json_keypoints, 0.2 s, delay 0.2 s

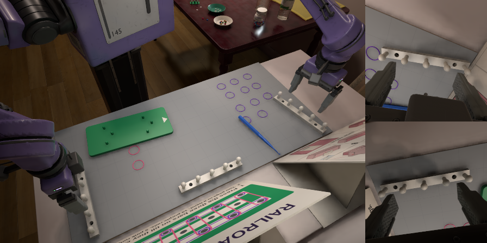R 435 -379 91, -1 1 -100, -97 24 1, 94. L 620 289 90, 0 0 -100, 100 -5 0, 94. Base. Camera 760 -313 612, -48 38 -79, 64 77 -1
{"right": {"points": [436.1, -379.5, 210.6, 490.6, -392.7, 90.2, 380.0, -365.1, 91.1]}, "left": {"points": [620.4, 289.7, 210.4, 676.9, 286.4, 90.2, 563.0, 291.8, 90.6]}, "base": [0.0, 0.0, 0.000]}

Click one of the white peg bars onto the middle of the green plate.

{"right": {"points": [436.9, -381.4, 209.8, 492.4, -394.8, 89.8, 381.7, -367.5, 89.8]}, "left": {"points": [620.5, 289.7, 209.9, 677.0, 286.5, 89.7, 563.1, 291.9, 90.1]}}
